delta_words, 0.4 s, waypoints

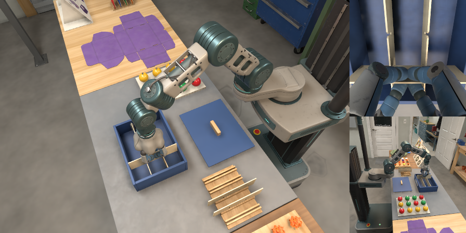R -138 833 414, -1 100 -1, 93 0 -38, 4, tips 0 -11 156, 11 0 157, 0 12 156, -12 0 157. Base. Camera 931, -5 82 57, 100 7 0

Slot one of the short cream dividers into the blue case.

R down 34 tipaway 0 close 4t500514492i480501488m502479487r523501485 B500500500
